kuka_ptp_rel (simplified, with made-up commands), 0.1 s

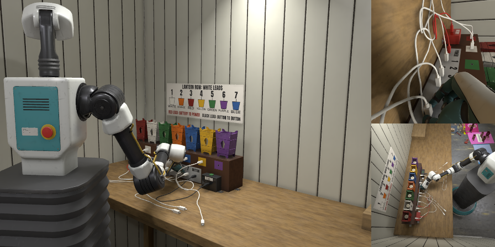R joints 15 20 89 30 -46 -73, 594 -371 45, 59 -45 -67, 61 79 1, 7, tips 16 32 124, 15 62 125, 6 44 70, -10 41 63, -21 40 57. Torso joints 415. Base. Camera -1031 -527 530, 99 8 -14, 8 -100 0

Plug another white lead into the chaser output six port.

PTP_REL {A1 -1.34, A2 0.01, A3 2.63, A4 -1.01, A5 -0.96, A6 1.47}
GRIP(14.1)
SET_index({index_x 0.6, index_y -1.1, index_z 0.1})
SET_middle({middle_x 0.3, middle_y 0.1, middle_z 2.1})
SET_little({little_x -0.3, little_y -0.2, little_z 2.4})
